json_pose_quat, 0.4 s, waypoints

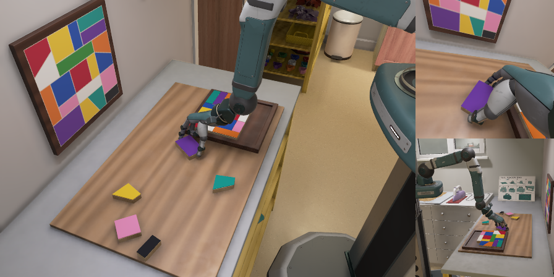R 583 -152 33, 32 28 -91, 66 -75 0, 54, tips 14 0 124, 15 94 126, 7 45 64. Base. Camera 492 621 746, 3 -75 -66, -100 -5 0
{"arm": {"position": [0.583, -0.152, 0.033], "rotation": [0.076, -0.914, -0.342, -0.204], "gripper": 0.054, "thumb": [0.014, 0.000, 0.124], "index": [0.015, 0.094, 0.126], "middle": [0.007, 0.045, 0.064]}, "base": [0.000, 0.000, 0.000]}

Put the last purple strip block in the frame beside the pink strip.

{"arm": {"position": [0.581, -0.152, 0.032], "rotation": [0.086, -0.910, -0.249, -0.321], "gripper": 0.039, "thumb": [0.016, 0.006, 0.125], "index": [0.015, 0.088, 0.126]}}
